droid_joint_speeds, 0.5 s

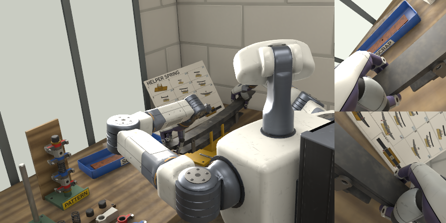R joints 74 42 -45 41 62 -62 -33, 755 -515 914, 10 -23 -97, 95 30 3, 26, tips 16 26 123, 23 70 125, 6 64 124, -10 43 56, -22 42 51. L joints 96 6 -97 85 58 -92 89, 605 -33 914, -1 14 -99, -98 -22 -2, 27, tips 16 -25 123, 23 -72 125, 6 -63 123, -10 -43 56, -22 -42 51. Torso joints 608. Base. Camera -501 608 1598, 80 -46 -38, -52 -85 -9

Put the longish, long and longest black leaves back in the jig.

[-0.05, 0.00, 0.00, -0.01, 0.01, 0.05, -0.01, 0.90, 0.000, 0.000, 0.000, 0.000, 0.000, 0.000, 0.000, 0.000, 0.000, 0.000, 0.000, 0.000, 0.000, 0.000, 0.000, -0.03, 0.00, -0.04, 0.01, -0.03, 0.04, 0.02, 0.89, 0.000, 0.000, 0.000, 0.000, 0.000, 0.000, 0.000, 0.000, 0.000, 0.000, 0.000, 0.000, 0.000, 0.000, 0.000, 0.000, 0.000, 0.000, 0.000]
